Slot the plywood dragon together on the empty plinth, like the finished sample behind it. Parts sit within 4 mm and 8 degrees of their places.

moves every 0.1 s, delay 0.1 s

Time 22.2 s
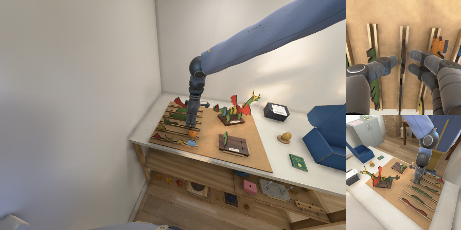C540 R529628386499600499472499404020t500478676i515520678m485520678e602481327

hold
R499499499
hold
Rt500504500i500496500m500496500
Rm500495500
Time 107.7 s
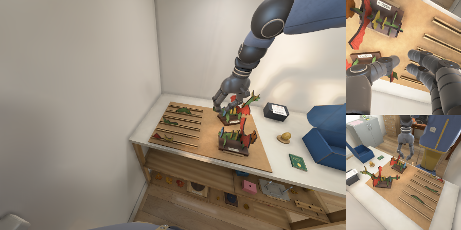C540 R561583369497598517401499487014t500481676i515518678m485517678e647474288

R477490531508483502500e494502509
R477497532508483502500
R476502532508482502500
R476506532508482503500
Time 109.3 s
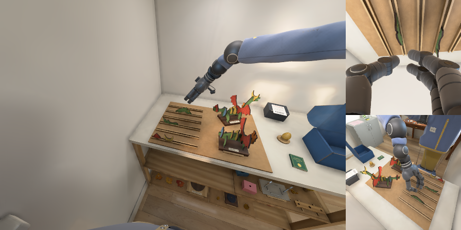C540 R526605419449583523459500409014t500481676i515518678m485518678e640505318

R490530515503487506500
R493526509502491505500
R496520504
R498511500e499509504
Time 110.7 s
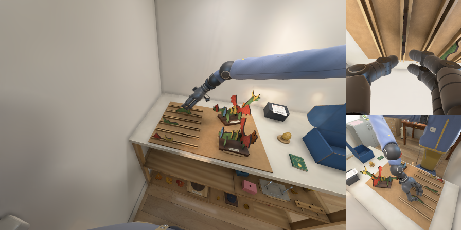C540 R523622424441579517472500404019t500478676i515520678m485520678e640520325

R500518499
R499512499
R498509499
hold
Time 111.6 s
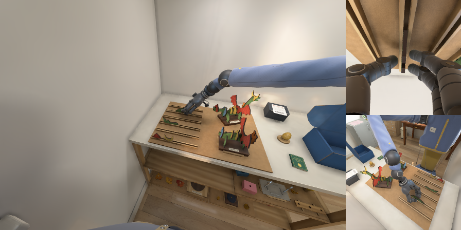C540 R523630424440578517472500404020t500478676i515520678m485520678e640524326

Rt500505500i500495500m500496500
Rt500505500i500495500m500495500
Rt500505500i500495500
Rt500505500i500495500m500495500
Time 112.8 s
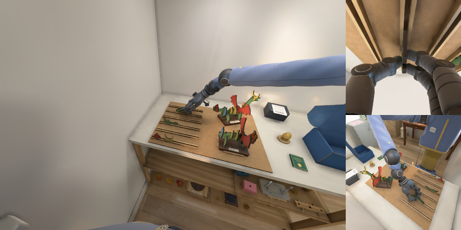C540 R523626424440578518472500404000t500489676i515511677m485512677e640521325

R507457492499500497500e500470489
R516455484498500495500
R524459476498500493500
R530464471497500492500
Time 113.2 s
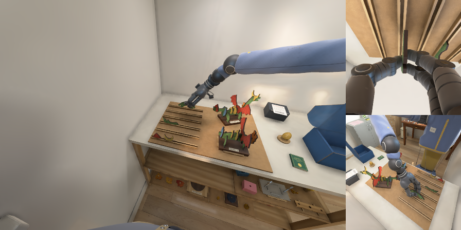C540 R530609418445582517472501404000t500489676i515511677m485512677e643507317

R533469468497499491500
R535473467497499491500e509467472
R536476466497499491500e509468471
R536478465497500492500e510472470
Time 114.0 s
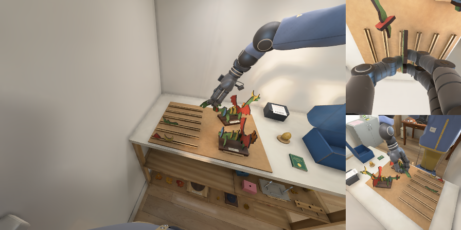C540 R561591390466593511472501404000t500489676i515511677m485512677e652483291

R538486464497500491500e508481469
R538487463497500491500e507482470
R538488463496500491500e509486470
R539490463496500491500e515499474
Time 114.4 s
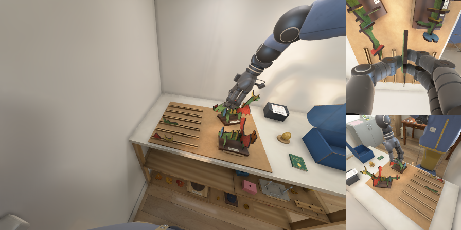C540 R578586375477597508472501404000t500489676i515511677m485512677e657476277

R539492463496500491500e516503474
R540494463497499491500e512498472
R539495463497499491500e509493471
R538498463497500491500e508494473
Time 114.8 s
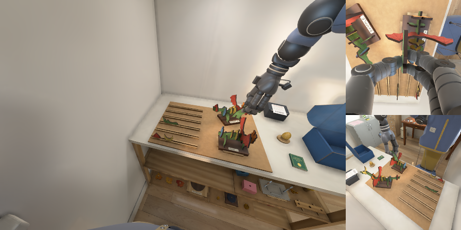C540 R595583360487599505473501404000t500489676i515511677m485512677e663475264

R537503464496500491500e509497475
R532510469497500493500e508502481
R525514477498500494500
R514517486498500496500
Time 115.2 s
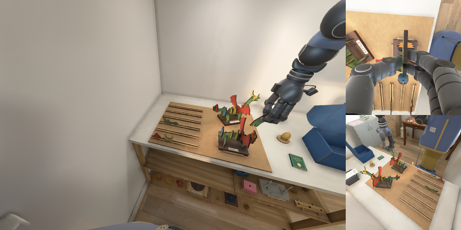C540 R609587348497600502473501404000t500489676i515511677m485512677e667476255

R504514494
R499509499t500526485m500478489
hold
hold
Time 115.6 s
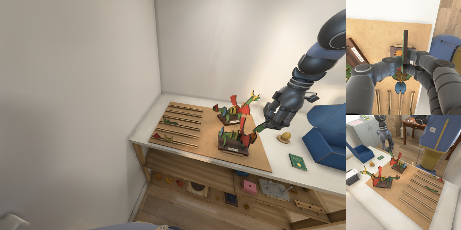C540 R610592347498600501473500404000t500489676i515511677m485511677e667477256

R499498498
hold
hold
R499500500499500500500
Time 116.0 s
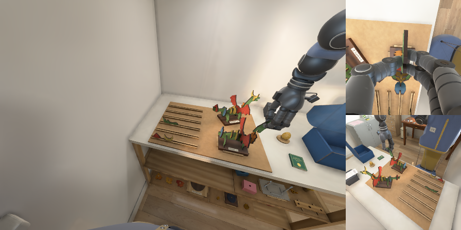C540 R611591347499600501473500404000t500489676i515511677m485511677e667477256

R500502500497501501500
R500503501496502501500
R500504501497501501500
R499504500
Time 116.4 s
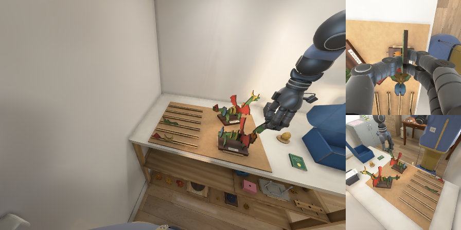C540 R611593347497600496471495404000t500489676i515511677m485511677e667478258

R499504499
R499503499
R498504499
R498504499
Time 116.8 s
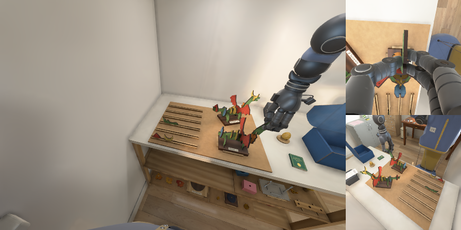C540 R611595347497600496471495404000t500489676i515511677m485511677e667479259

R499504499
R499503499
R499503499
R498504500
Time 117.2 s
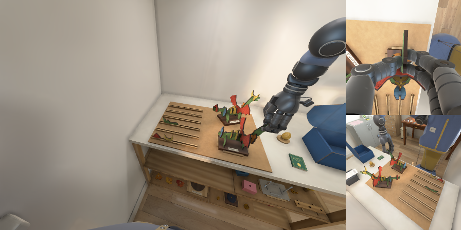C540 R611598347497600496471495404000t500489676i515511677m485511677e668480260

R499504500
R499504499e501502501
R499504499
R498504499
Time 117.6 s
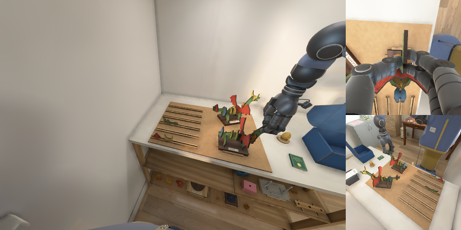C540 R611600347497600496471495404000t500489676i515511677m485511677e668480261

R498504500
R499503500
R499501500
R499500499
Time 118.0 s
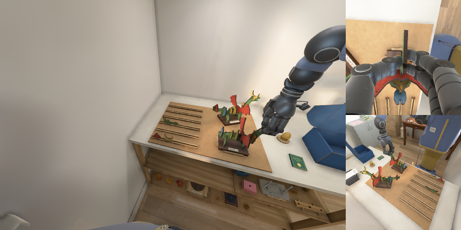C540 R611602347497600496471495404000t500489676i515511677m485511677e668481261

hold
hold
Rt500520490i500483493m500483492
Rt500507497i500494498m500494498
Rt500499500i500501500m500501500
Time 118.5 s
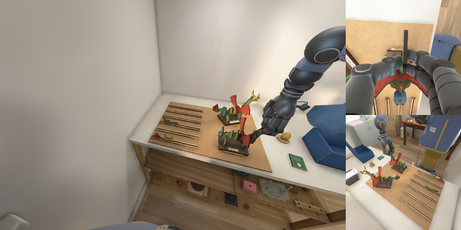C540 R611602347497600496471495404000t500489676i515511678m485512677e668482261

Rt500498500i500502500m500502500
Rt500497500i500503500m500503500
Rt500497500i500503500m500503500
hold
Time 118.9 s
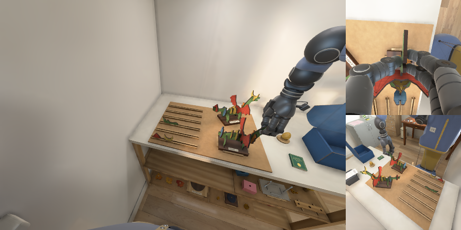C540 R611602347497600496471495404006t500485676i515514678m485514678e668482261

Rt500497500i500502500m500502500
Ri500502500
Rt500498500m500501500
Rm500501500
Ri500501500
Rt500499500
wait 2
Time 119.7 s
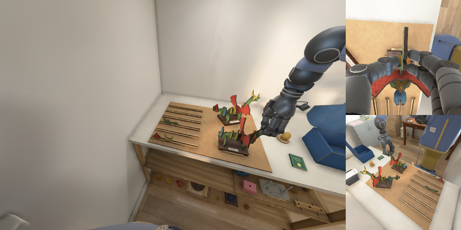C540 R611602347497600496471495404014t500481676i515518678m485517678e668482261

R499489500
R498479501
R493469503e493487495
R485465506e487483501
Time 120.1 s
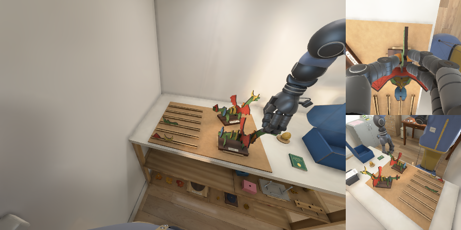C540 R610595348497600496471495404014t500481676i515518678m485517678e667478260

R471469513e481482513
R458478518e477484526
R450487521e474487533
R449493521e474491535
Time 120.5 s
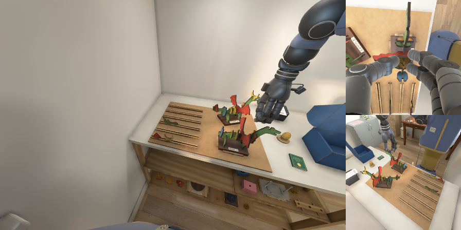C540 R595585354497600496471495404014t500481676i515518678m485517678e657470269

R448498521501500500500e474495536
R448500521e473496537
R448503520e472499538
R448504521e471501538
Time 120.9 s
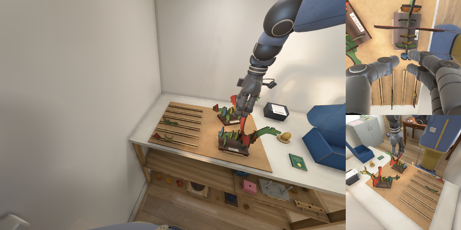C540 R577585362498600496472496404014t500481676i515518678m485517678e647468280

R448506521e470503538
R448507521501500500500
R448509520
R449510520
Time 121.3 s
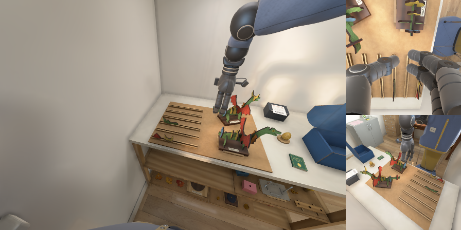C540 R553589372498600497472496404014t500481676i515518678m485517678e629468300

R449511519e466508534
R449512519e463507533
R449512520501499500500
R450513520
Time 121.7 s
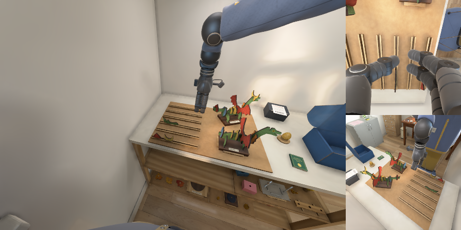C540 R535594379498600496472496404014t500481676i515518678m485517678e617470311

R450515519
R450516519e461515528
R451518519502500500500e459515527
R452519519e459517526
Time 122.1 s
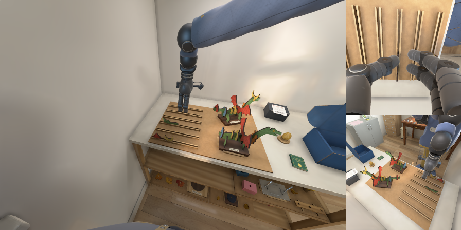C540 R512601388499600497472497404014t500481676i515518678m485517678e595476326

R453522518e459521526
R455524518e460523524
R462526515e467523521
R472525510
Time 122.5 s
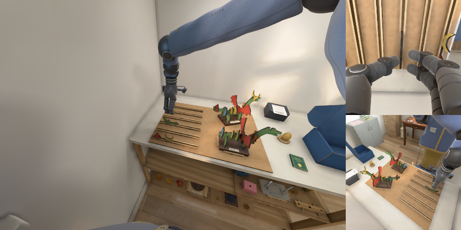C540 R494612396499600497472497404014t500481676i515518678m485517678e578484336

R485522505
R494516501
R499508500
hold
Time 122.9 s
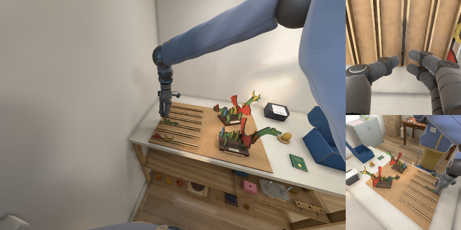C540 R490619397499600498472497404014t500481676i515518678m485517678e575490339

hold
hold
R499505499t500497500i500503500m500503500
R499511499500500499500
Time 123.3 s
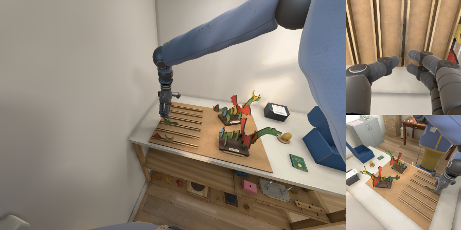C540 R490620397498600498472498404016t500480676i515518678m485518678e575490340

R499518499
R499521499500500499500
R499522498500500499500
R499518499
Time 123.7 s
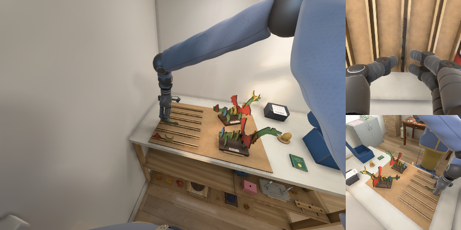C540 R490628397500600498472498404020t500478676i515521678m485520678e574495342

R499514499e496508504
R499509499e497506503
R499503499
hold
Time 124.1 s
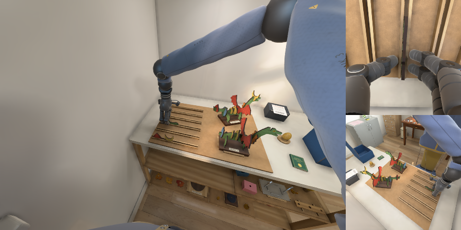C540 R490633397500600498472498404020t500478676i515521678m485520678e573497343

R500499499
hold
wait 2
Rt500504500i500495500m500495500
hold
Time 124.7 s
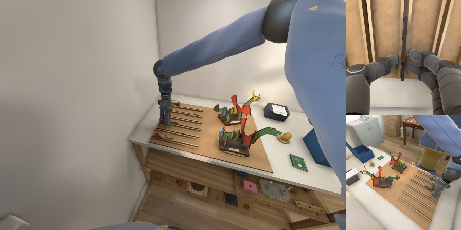C540 R490633397500600498472498404020t500478676i515520678m485520678e573497343

Rt500504500i500495500
Rt500504500i500495500m500495500
Rt500504500i500495500m500495500
Rt500504500i500495500m500495500
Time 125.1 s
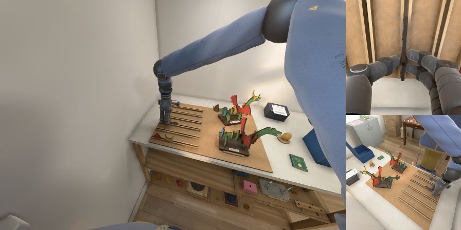C540 R490633397500600498472498404008t500484676i515514678m485514678e573497343

Rt500504500i500495500m500495500
Rt500499500i500499500m500498500
Rt500510495i500492496m500492496
Rt500521489i500484492m500485492
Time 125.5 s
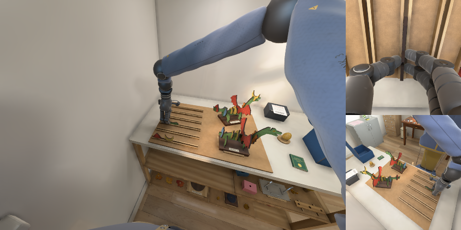C540 R490633397500600498472498404004t500485677i515511679m485511678e573497343

Rt500529484i500478489m500479489
hold
R499494500
R499485500i500478489
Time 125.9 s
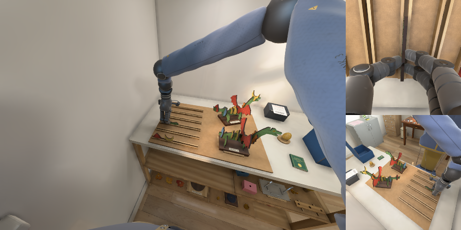C540 R490633397500600498472498404000t500488675i515510678m485509677e573497343

R502473498
R506463495
R515458490
R526459484e527471479
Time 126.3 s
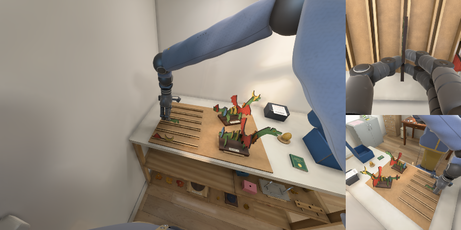C540 R492621396500600498472498404000t500488675i515510678m485509677e577489338

R535463479500500500500
R540468477
R541472476500500500500
R542474475e540481473
